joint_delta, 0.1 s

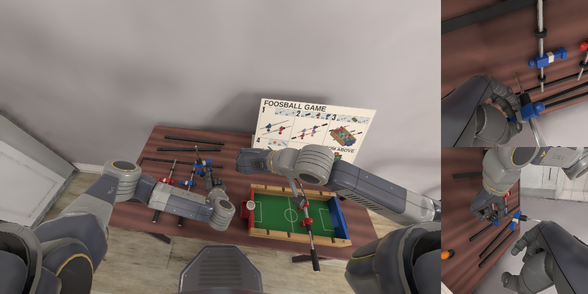R joints 67 66 -100 129 52 -49 -51, 413 -93 225, 72 0 -69, -14 98 -15, 17, tips 15 24 124, 15 70 126, 6 43 74, -10 40 66, -22 39 59. L joints 12 50 -120 94 -4 -95 -55, 443 56 84, 97 26 2, -4 8 100, 6, tips 9 -34 124, 25 -55 125, 5 -54 123, -10 -42 57, -21 -38 54. Torso joints 648. Base. Head 0 53. Camera 108 -1 701, 60 0 -80, 0 -100 0

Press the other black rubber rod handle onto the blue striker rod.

R571568521476673499400499t500501500i500500500m500500500r500500499l501500500 L500500500500500500500494t513462482i495517493m500512494r500500500l500500500 B500500500
